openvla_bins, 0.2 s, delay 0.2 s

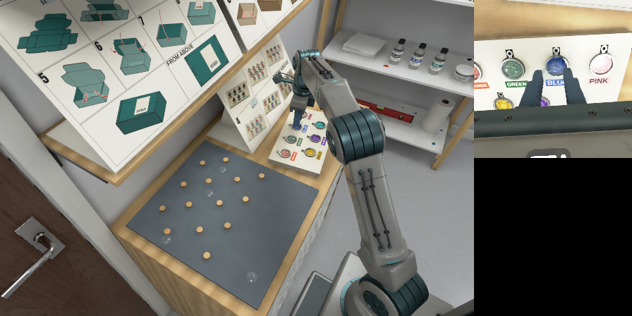R 212 -134 1032, 3 65 76, 37 -71 60, 27. Base. Camera 763, -4 -65 -76

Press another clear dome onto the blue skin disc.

128 128 129 128 128 128 41 128 128 128
